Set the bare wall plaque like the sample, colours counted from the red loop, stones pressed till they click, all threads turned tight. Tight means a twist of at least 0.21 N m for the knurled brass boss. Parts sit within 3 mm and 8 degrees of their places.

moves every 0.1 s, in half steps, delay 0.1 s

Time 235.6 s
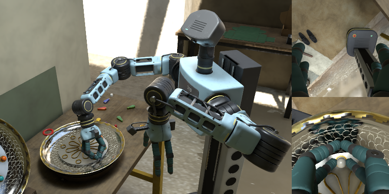C530 R450710482525590464419500442000t519494630i519507630m481517631r481487631e472645568 L512648414500600500472500596112t519566631i519434631m481434631r481566631e580619390

Rt500497500i500501500m500497499r500502499
Rt500489501i500509501m500501500r500496500
Rt500485501i500515501m500504500r500493500
Rt500487501m500504500r500493500
Rt500493500
Ri500503500
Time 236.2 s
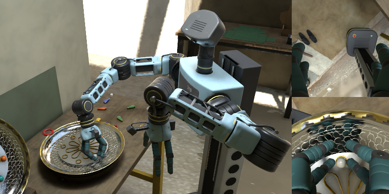C530 R450710482525590464419500442022t519481631i519518631m481519631r481481631e472645568 L512648414500600500472500596112t519566631i519434631m481434631r481566631e579619390

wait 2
R501496503t500501500i500499500
R501490503
R499476502
R500466500
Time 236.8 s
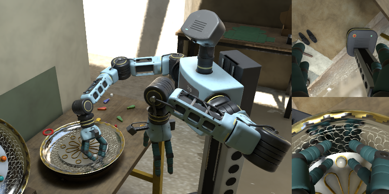C530 R450710482525590464419500442026t519479631i519521631m481521631r481479631e472645568 L512648414500600500472500596112t519566631i519434631m481434631r481566631e580619390

R500470500
R500480500
hold
R501496503
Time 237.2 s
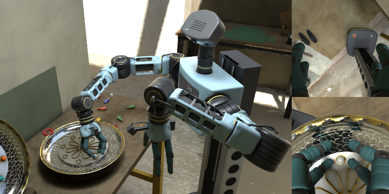C530 R450705482525590464419500442025t519479631i519521631m481521631r481479631e472643568 L512648414500600500472500596112t519566631i519434631m481434631r481566631e580619390

hold
hold
Rt500505500i500495500m500495500r500505500
R501498503
Rt500505500i500494500m500495500r500505500
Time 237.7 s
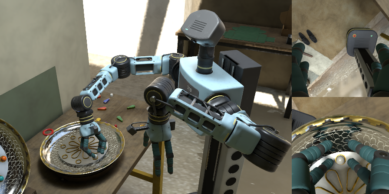C530 R450705482525590464419500442021t519481631i519519631m481519631r481481631e472643568 L512648414500600500472500596112t519566631i519434631m481434631r481566631e580619390

Rt500505500i500494500m500495500r500505500
R501502503t500505500i500495500m500495500r500505500
R501506503t500505500i500495500m500495500r500505500
R501510503t500505500i500494500m500495500r500505500
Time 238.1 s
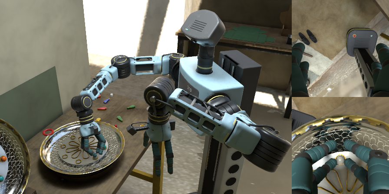C530 R450705482525590464419500442009t519488631i519513631m481514631r481486631e472643568 L512648414500600500472500596112t519566631i519434631m481434631r481566631e580619390

R501510503t500505500i500495500m500495500r500505500
R503512503t500505500i500494500m500495500r500505500
R503512503t500505500i500495500m500495500r500505500
R504514502t500501500i500498500m500499500r500501500
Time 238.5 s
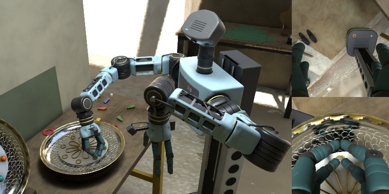C530 R450707482525590464419500442000t519493631i519507632m481508631r481492631e472644568 L512648414500600500472500596112t519566631i519434631m481434631r481566631e580619390

R501516503t500504498i500493497m500494497r500506497
R501520503t500503498i500494497m500495498r500505498
R501522503m500495498r500505498
R501524503
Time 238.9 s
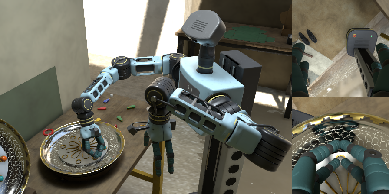C530 R450708482525590464419500442000t519494631i519506631m481508631r481492631e472645568 L512648414500600500472500596112t519566631i519434631m481434631r481566631e579619390

R501528503
R501530503
hold
R499502502
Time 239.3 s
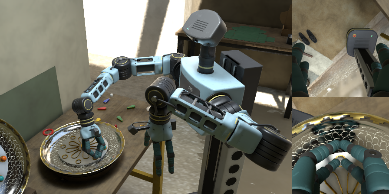C530 R450708482524590464419499442000t519494631i519506631m481508630r481492630e472645567 L513648414500600500472500596112t519566631i519434631m481434631r481566631e579618390

Rt500502499i500496498
hold
R501502503498500499500
hold
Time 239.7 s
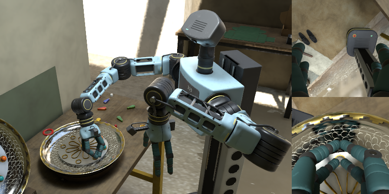C530 R449708482525590465419500442000t519493631i519506631m481507630r481491631e472645567 L512648414500600500472500596112t519566631i519434631m481434631r481566631e579619390

Ri500496498
R503500503498500499500t500502499i500497498r500505498
R503488503t500495499i500504499m500502499r500499499
R509472510498502499500t500485500i500515500m500512500r500489500
R532460537498506499500t500480500i500520500m500519500r500482500
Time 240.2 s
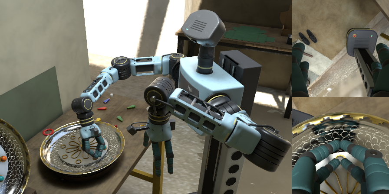C530 R450707482525590464419500442000t519493631i519507631m481508631r481491631e472645568 L512648414500600500472500596112t519566631i519434631m481434631r481566631e579619390

R555454570498512499500i500518501m500517501
R566456612500518500500t500491500i500511500e521464637 Le498500499
R562460643501522498500t500497500i500504500r500495500e540468659
R549466663501526498500e561474666
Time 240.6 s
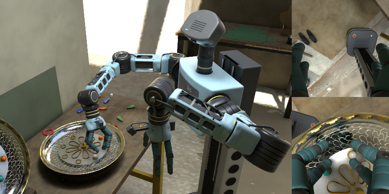C530 R455701490522590462416499446036t519473631i519526631m481525631r481475631e473641581 L512648414500600500472500596112t519566631i519434631m481434631r481566631e580619390

R535474672499528497500e582486668
R522484678499528497500e596498655
R510492680499530497500
R499506681502530496500
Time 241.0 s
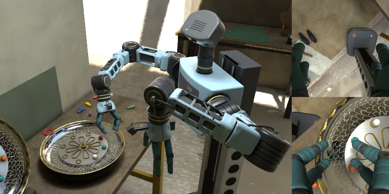C530 R461696516517590459409498459038t519473631i519527631m481526631r481473631e484638608 L512648414500600500472500596112t519566631i519434631m481434631r481566631e579619390

R489520679502530496500
R474540673502530496500
R463558662503528499500
R450582642503526499500
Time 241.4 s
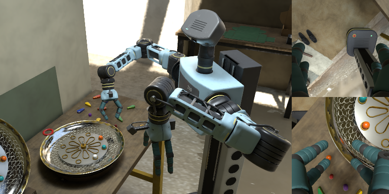C530 R459698543511589456403499475038t519473631i519527631m481526631r481473631e503640626 L512648414500600500472500596112t519566631i519434631m481434631r481566631e579619390

R446596616503524499500
R450590583502518501500
R462574551
R478550528
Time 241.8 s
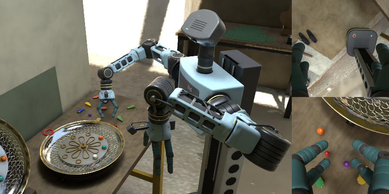C530 R451712562506589455401500488038t519473631i519527631m481526631r481473631e509642629 L512648414500600500472500596112t519566631i519434631m481434631r481566631e579619390

R488530512
R496514505502502501500
R499504502
hold
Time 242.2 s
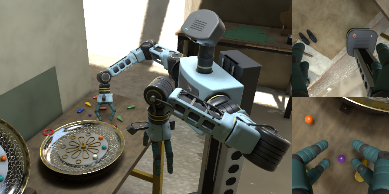C530 R448718566505589455401500490038t519473631i519527631m481526631r481473631e507643628 L512648414500600500472500596112t519566631i519434631m481434631r481566631e579619390

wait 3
R503498499
hold
hold
R501502498t500501500i500499500m500499500r500501500
R500520496t500504500i500495500m500495500r500504500
R500536496502500501500
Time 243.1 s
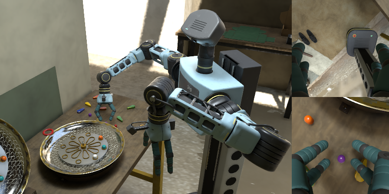C530 R448718566504589456400500490038t519473631i519527631m481526631r481473631e507643628 L512648414500600500472500596112t519566631i519434631m481434631r481566631e579619390

R500542496t500504500i500495500m500495500r500504500
R501536498t500504500i500495500m500495500r500504500
R501522498t500504500i500495500m500495500r500504500
Rt500504500i500495500m500495500r500504500
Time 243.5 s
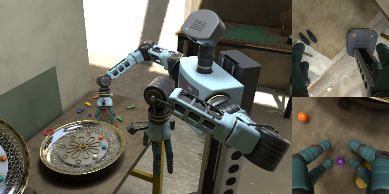C530 R448724565504590456400500490027t519478631i519521631m481521631r481478631e505644627 L512648414500600500472500596112t519566631i519434631m481434631r481566631e579619390

Rt500504500i500495500m500495500r500504500
R502500501t500504500i500495500m500495500r500504500
Rt500504500i500495500m500495500r500504500
Rt500504500i500495500m500495500r500504500
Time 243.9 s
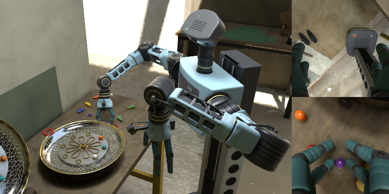C530 R448725565504590456400500490017t519483631i519516631m481515631r481482631e505645627 L512648414500600500472500596112t519566631i519434631m481434631r481566631e579619390

Rt500504500i500495500m500499500r500499500
Rt500504500i500495500m500500499r500499500
Rt500504500i500495500m500500499
Rt500504501i500495500
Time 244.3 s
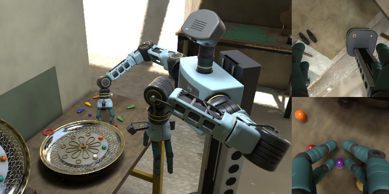C530 R448725565504590456400500490007t519487631i519510631m481514632r481482631e505645627 L512648414500600500472500596112t519566631i519434631m481434631r481566631e579619390

Rt500504500i500495500
Rt500505500
Rt500501499i500498499m500499499r500502499
Rt500504498i500493497m500493498r500508498
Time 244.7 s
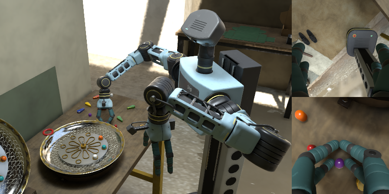C530 R448725565504590456400500490000t519492631i519506632m481514631r481482631e505645627 L512648414500600500472500596112t519566631i519434631m481434631r481566631e579619390

R502498501t500502498i500495497m500495498r500506498
R502486501t500503499m500495499
R501468498
R499436491
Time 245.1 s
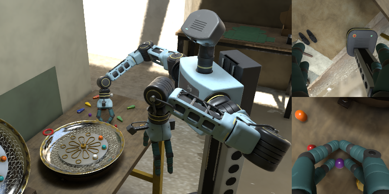C530 R448725565504590456400500490000t519492631i519505631m481513631r481483631e505645627 L512648414500600500472500596112t519566631i519434631m481434631r481566631e579619390

R495408481
R488388460e489478495
R480380438e470474483
R470392410e445474464 Le499496502
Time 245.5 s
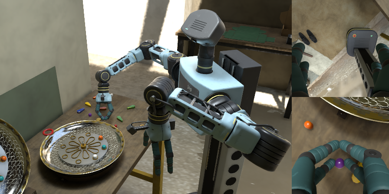C530 R447713562504590456400500490000t519492631i519505631m481514631r481483631e506643628 L512648414500600500472500596112t519566631i519434631m481434631r481566631e579619390

R463410390e427476446
R458440372e411482427
R453468364e407486412
R455504362e410494402
